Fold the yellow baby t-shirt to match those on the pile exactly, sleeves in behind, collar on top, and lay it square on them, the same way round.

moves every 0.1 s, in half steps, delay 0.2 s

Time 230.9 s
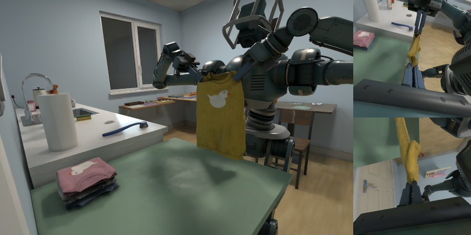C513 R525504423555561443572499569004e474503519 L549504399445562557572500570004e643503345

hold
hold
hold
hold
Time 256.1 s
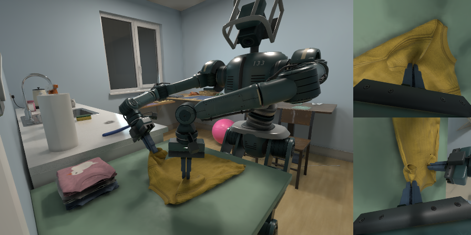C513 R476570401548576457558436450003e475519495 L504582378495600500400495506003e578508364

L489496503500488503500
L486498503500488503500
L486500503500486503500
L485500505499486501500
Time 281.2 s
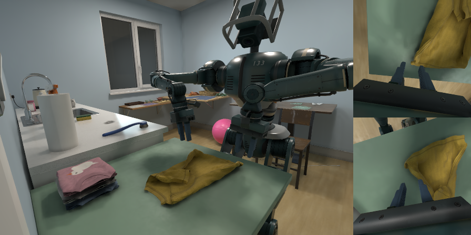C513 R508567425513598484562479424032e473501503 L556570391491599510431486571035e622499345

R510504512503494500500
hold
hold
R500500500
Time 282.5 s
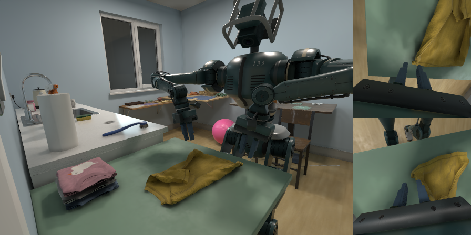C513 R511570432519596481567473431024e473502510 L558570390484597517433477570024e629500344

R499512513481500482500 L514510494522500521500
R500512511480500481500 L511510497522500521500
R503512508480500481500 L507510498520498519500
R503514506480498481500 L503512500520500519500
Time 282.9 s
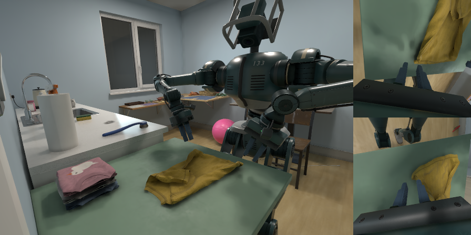C513 R511572436531590468562455436024e475506523 L561572389471590531437457565024e644504346

R504514501480498481500 L501514501520500519500
R504516501481500482500 L500514503520500519500
R506516500481500482500 L499516504520500519500
R506518500480500481500 L497520506522500521500
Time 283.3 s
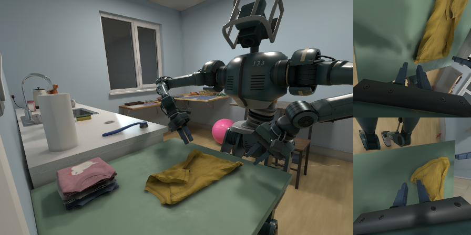C513 R511575437543579456555438444024e478509532 L562574389459580543444440557024e654508349

R507520498480500481500 L496520504519500521500
R506520500483500483500 L497520503517500519500
R504516498487500488500 L497518503514500514500
R503512497490500490500 L499514501510500510500
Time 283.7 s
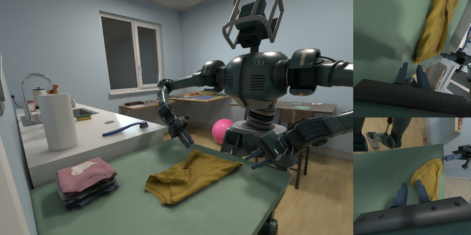C513 R513579437553566446546425453024e480513536 L561578390448566554454425548024e658512351

R503508497494500494500 L500508503506500506500
R501504499497500497500 L500504503503500503500
hold
hold
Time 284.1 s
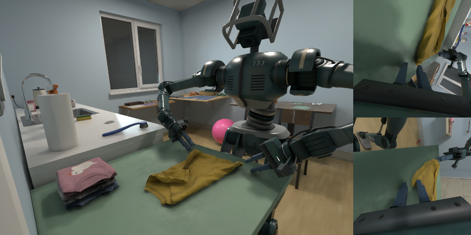C513 R513581436556559442541419458024e481517536 L561581390444559558459419542024e659515352

hold
hold
hold
L501500501
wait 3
R496500499500500500508 L499500501
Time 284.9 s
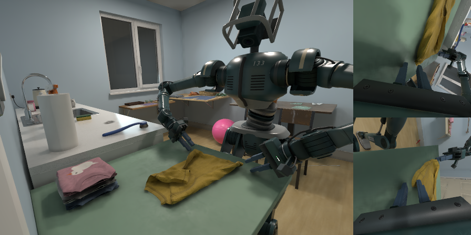C513 R513581436556559442541419458024e481517536 L561581391444559558459419542024e659515352

R491498497 L497500503
R486498492 L494500506
R483496486 L492500509
R483496481e491498480 L490500510
R485498478 L490500510
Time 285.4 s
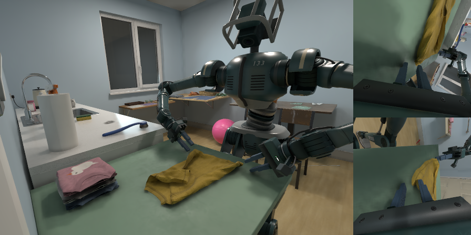C513 R512581436556559442541419458032e481517536 L561581391444559558459419542024e659515352

R488500475 L490500510
R494500472 L488500510e484496493
R501500473 L488500510
R506500476 L489500509
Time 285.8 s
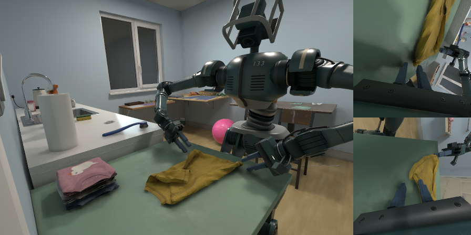C513 R508581431556559442541419458032e479517532 L559581393444559558459419542024e657516351

R509500479 L492500512499500501500
R515500478 L489498512
R519500480 L490500510
R522500482 L492500509
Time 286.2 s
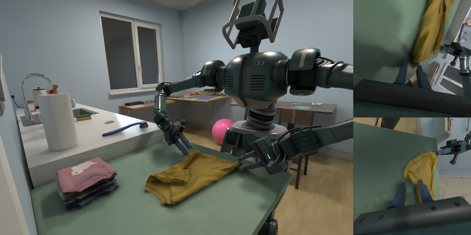C513 R509580426557559442541419458032e478519527 L557581395444559558459419542024e654516350

R517500488 L493500507
R511500494 L496500504500500500492
R507500498
R506500503 L500500500500500500485
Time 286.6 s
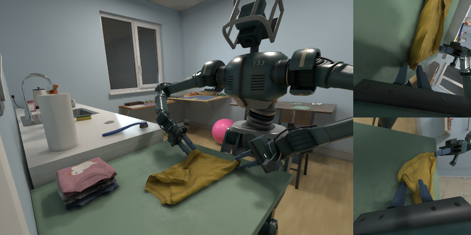C513 R513580422556559442541419458032e477519524 L555581397444559558459419543024e652516349

R506500508
R509500511 L500500500500500500495
R510500512
R510500515
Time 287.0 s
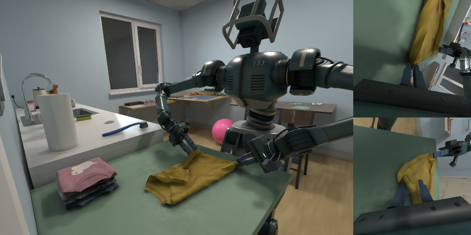C513 R515580423556559442541419458032e477519524 L555581398444559558459419543008e652516349

R510500515
R512500517
R510500515
R510500515
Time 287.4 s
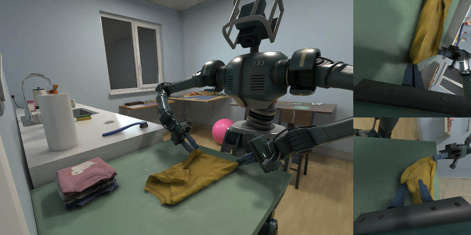C513 R517580426556559442541419458032e478519527 L555581398444559558459419543003e652516349

R510502515
R510502515
R509500517
R506500514
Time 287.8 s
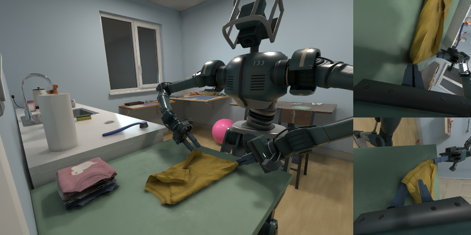C513 R519580429556559442541419458032e479518529 L555581398444559558459419543003e652516349

R506500511
hold
hold
R500500500
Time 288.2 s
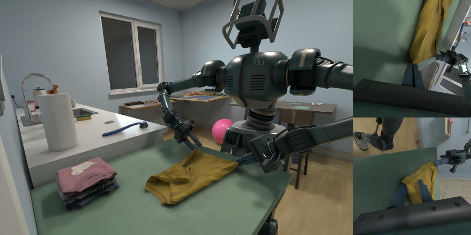C513 R521580432556559442541419458032e480518532 L555581398444559558459419543003e652516349

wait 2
R503500500
R504500498
R506500497
R507500496
R508502494500502500500
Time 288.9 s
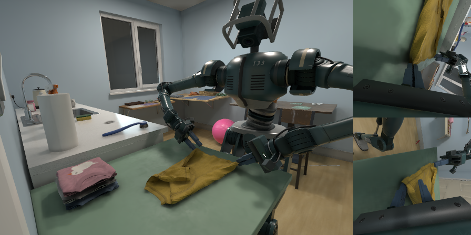C513 R521581432556559442541419458032e480518532 L555581398444559558459419543003e652516349

R508502494
R508500494501500499500
R507500496
R506500497
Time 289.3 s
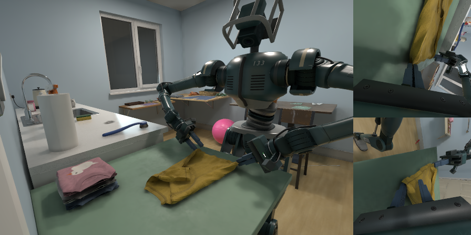C513 R523581431556559441541419458032e479518531 L555581398444559558459419543003e652516349

R504500498500500500492
R501502499
R499506501500500500490
R497506503
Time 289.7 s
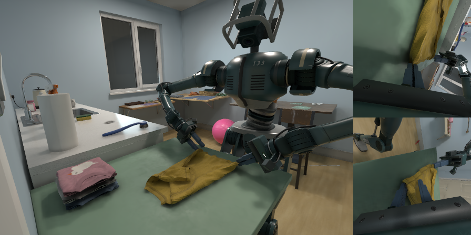C513 R524581430556559442540419457026e479518530 L555581398444559558459419543003e652516349

R497506503500500500493
R497506503e499496499
R497506503500500500495
R496504502
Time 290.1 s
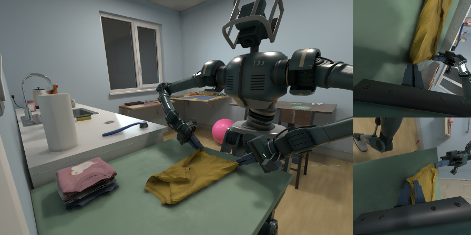C513 R524582430557559442540419458008e479519530 L555581398444559558459419543003e652516349

hold
R499502501
hold
R500500500500500500490
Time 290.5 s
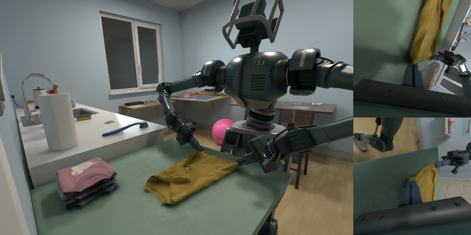C513 R523583431557559442540419458003e479518530 L555581398444559558459419543003e652516349

hold
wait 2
R497498500 L500498500
R496494502 L501496499
R493492504 L503494497
